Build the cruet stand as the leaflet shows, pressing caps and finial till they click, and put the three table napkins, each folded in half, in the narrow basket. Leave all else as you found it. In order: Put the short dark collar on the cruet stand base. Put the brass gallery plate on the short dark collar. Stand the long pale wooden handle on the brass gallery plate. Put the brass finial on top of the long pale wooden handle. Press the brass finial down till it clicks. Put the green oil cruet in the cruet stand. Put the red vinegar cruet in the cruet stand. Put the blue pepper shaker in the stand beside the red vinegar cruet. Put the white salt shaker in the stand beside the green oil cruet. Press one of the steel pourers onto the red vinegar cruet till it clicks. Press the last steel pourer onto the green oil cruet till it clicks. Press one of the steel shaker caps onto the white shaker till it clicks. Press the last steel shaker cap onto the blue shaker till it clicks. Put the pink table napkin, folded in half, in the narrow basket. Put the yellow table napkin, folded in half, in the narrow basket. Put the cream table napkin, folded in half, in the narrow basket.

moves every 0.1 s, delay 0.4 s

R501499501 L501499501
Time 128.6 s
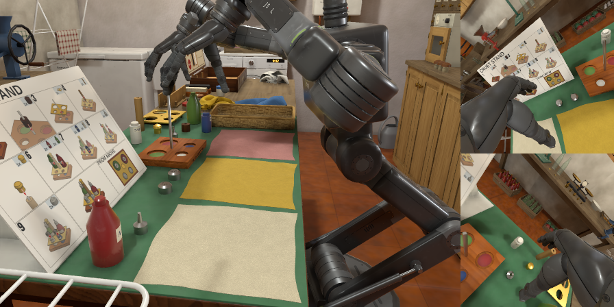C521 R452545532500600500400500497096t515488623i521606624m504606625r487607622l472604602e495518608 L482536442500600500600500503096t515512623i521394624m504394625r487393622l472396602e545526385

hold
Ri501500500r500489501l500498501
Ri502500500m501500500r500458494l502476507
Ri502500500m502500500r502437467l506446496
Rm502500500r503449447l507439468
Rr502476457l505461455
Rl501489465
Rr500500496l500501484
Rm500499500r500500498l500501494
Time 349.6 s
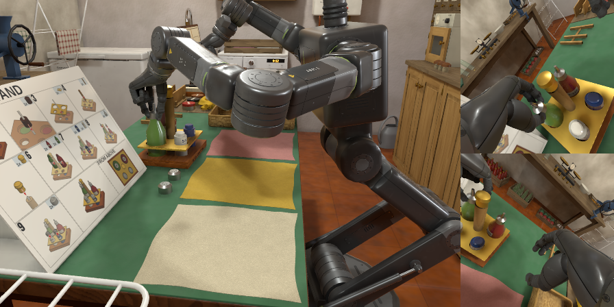C521 R478547536500600500401500514046t515516624i524577626m506577625r490540566l478539559e506492612 L449562487499600508574507433016t515469624i524437625m506438624r490457556l478458551e513535406

Lt500506500i500495500m500494500r500501501l500501501
Lt500510500i499490500m500488501r501503503l500500503
Lt500508500i499492500m500489501r500500505l500501504
Li499496500m500495501r500501504l501502506
Lr500500506
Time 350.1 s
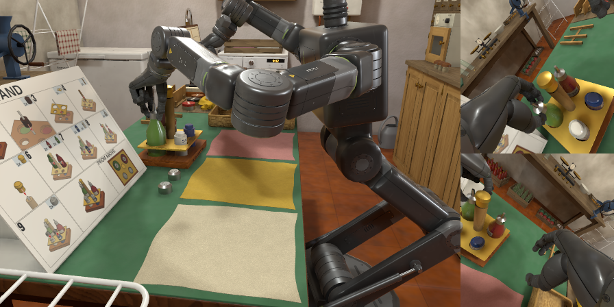C521 R478547536500600500401500514046t515516624i524577626m506577625r490540566l478539559e506492612 L449562487499600508574507433022t515471624i525434626m506435624r490457556l478458551e513535406

Lm500502500l500501502
Lr500500504l500500502
hold
hold
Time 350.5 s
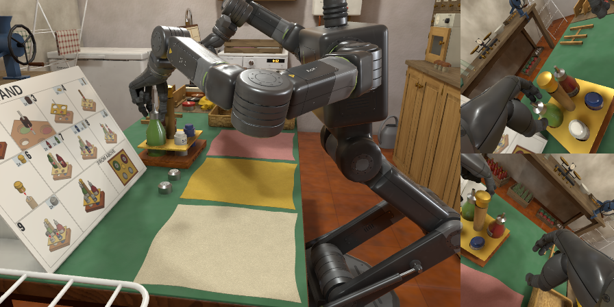C521 R478547536500600500401500514046t515516624i524577626m506577625r490540566l478539559e506492612 L449562487499600508574507433041t515480624i524426626m506424625r490459560l478459555e513535406

L501495500
L501489500l501501501
L501481500
L501475499
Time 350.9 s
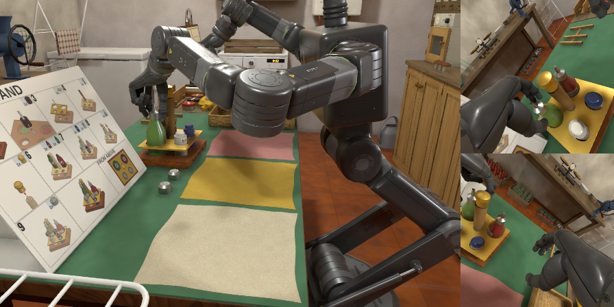C521 R478547536500600500401500514046t515516624i524577626m506577625r490540566l478539559e506492612 L449562487499600508574507433040t515481624i524426626m506426625r490460565l478460559e513535406

L502474494499498499500
L503476489499496499500t500501500i500499500m500499500
L506484481499492499500
L508493474498489499500t500502500i500498500m500498500
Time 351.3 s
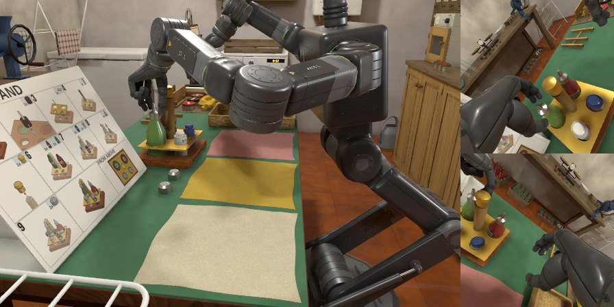C521 R478547536500600500401500514046t515516624i524577626m506577625r490540566l478539559e506492612 L449556487499600508574507433040t515481624i524426626m506426625r490460566l479461560e513534406

L508498469498488498500e518494483
L508499468498487498500t500502500i500498500m500498500
L508501468498486499500
L508505469498486499500
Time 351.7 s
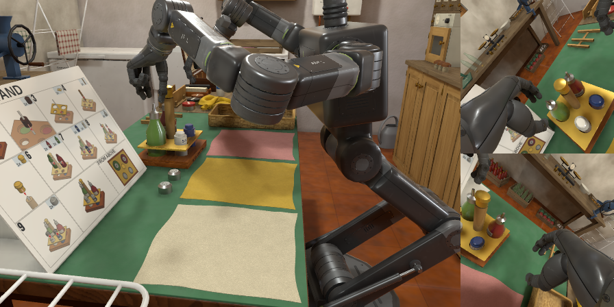C521 R478547536500600500401500514046t515516624i524577626m506577625r490540566l478539559e506492612 L451548480499600507580505440042t515482624i524425626m506425625r490460566l479461560e514529405

L508511473499486499500
L507516476500486499500
L507520477500486499500
L507522479500486499500
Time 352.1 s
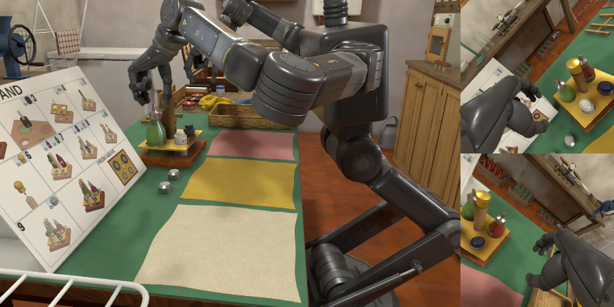C521 R478547536500600500401500514046t515516624i524577626m506577625r490540566l478539559e506492612 L454549466500600504590501457045t514483624i524423626m506423626r490460566l479461560e522528398

L507523479500486500500
L507523479501486500500
L507523478501486500500
L507524479501486500500
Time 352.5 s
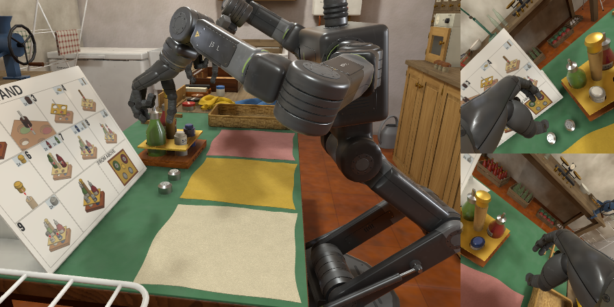C521 R478547536500600500401500514046t515516624i524577626m506577625r490540566l478539559e506492612 L457557455501600504597500477046t514484624i524423626m506423626r490460566l479461560e531530392

L506525482500487500500
L505526486500490500500
L504528492500494500500
L502530497
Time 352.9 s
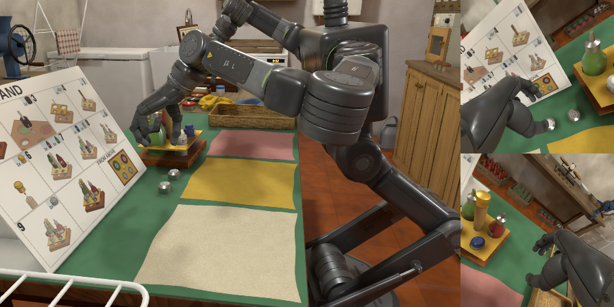C521 R478547536500600500401500514046t515516624i524577626m506577625r490540566l478539559e506492612 L460567445500600506600500498046t514484624i524423626m506423626r490460566l479461560e540533388

L501529500e501504500
L501525501
R501499501 L501518500
L501512501
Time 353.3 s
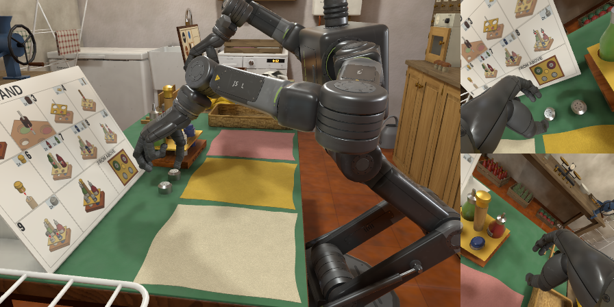C521 R478547536500600500401500514046t515516624i524577626m506577625r490540566l478539559e506492612 L462580440499600507599500511046t514484624i524423626m506423626r490460566l479461560e545535386

L501505501
hold
hold
hold
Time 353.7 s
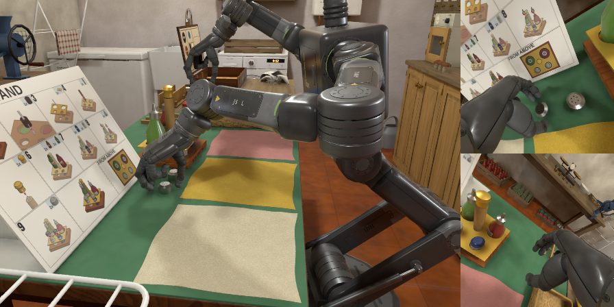C521 R478547536500600500401500514046t515516624i524577626m506577625r490540566l478539559e506492612 L462590440499600507599500511046t514484624i524423626m506423626r490460566l479461560e545538386

Lt501497500i500503500m500503500
Lt501494500i500505500m500505500
Li500506500m500505500
Lt500496500i500506500m500505500
Lt500496500i500506500m500505500
Li500506500m500505500
Lt500496500i500506500m500505500
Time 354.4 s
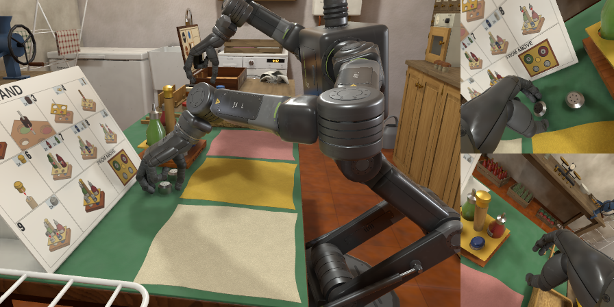C521 R478547536500600500401500514046t515516624i524577626m506577625r490540566l478539559e506492612 L462591440499600507599500511041t515481624i524426626m506425626r490460566l479461560e545538386

Lt500501500i500501500m500505500
Lm500505500
Lt500498499i500503499m500501499
Lt501485497i499508498m500504498r500500499l500500498
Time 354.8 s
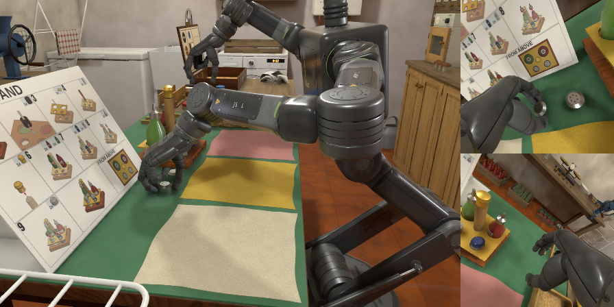C521 R478547536500600500401500514046t515516624i524577626m506577625r490540566l478539559e506492612 L462591440499600507599500511029t515476624i524433626m506432626r490460566l479461560e545538386

Lt502477494i499512497m500507496r500500497l501500497
Lt502478494m500508497
Li498512497r500500497l501499497
Lm500508497r500500497
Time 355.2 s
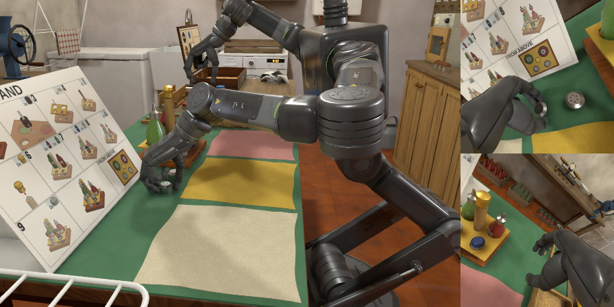C521 R478547536500600500401500514046t515516624i524577626m506577625r490540566l478539559e506492612 L462591440499600507599500511028t515478624i524434626m506436626r490460566l479461560e545538386

Ll500500498
Li498512496r500500497l500500498
L501498501
L501494501r500499497l500499498
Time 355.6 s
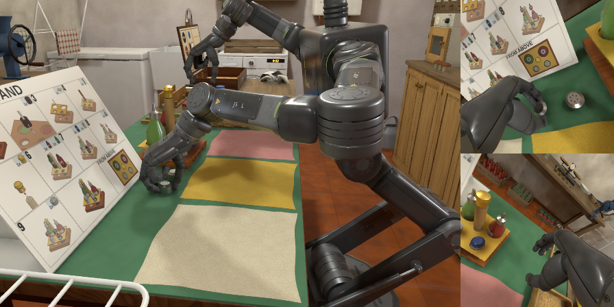C521 R478547536500600500401500514046t515516624i524577626m506577625r490540566l478539559e506492612 L462591440499600507599500511024t515474624i525435626m506436625r490460563l479461557e545538386

L502489501
L502481501
L502473501r500499498l500499498
L503467501
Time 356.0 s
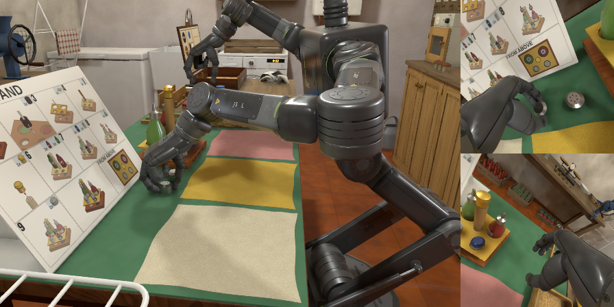C521 R478547536500600500401500514046t515516624i524577626m506577625r490540566l478539559e506492612 L462591440500600507599500511024t515475624i524435626m506436625r490460559l479460554e545538386

L503466502500499500500
L504469508500498500500r499499499
L505475516500496500500
L506482525500493500500
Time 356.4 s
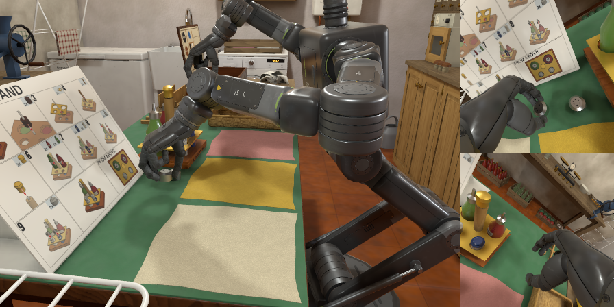C521 R478547536500600500401500514046t515516624i524577626m506577625r490540566l478539559e506492612 L462582440499600507599500511024t515475624i524435626m506436625r490459557l478459552e546536385

L506486531501492500500e473497512
L507488534501491500500t503479494i498513496r500499500e470496515
L507489534500491500500t504476492i497514495m500509496
L507489534500491500500t504473491i497516495m500511496
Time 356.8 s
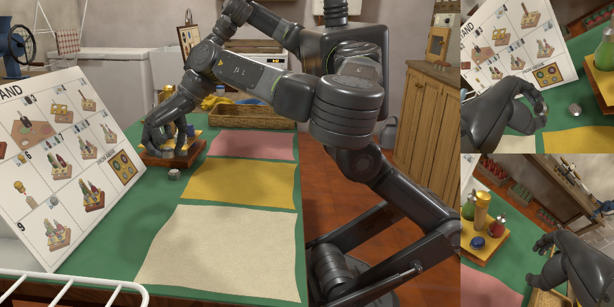C521 R478547536500600500401500514046t515516624i524577626m506577625r490540566l478539559e506492612 L464570444499600507599500516024t515475624i524435626m506436625r490458556l478459551e543534386

L507490534500491500500t504472491
L506491534501491500500m499511496
L505493536501491500500t503475492i498515495m499509496l500499500e466494530
L502496535502491499500t503473491i497516495m499510496e469487531
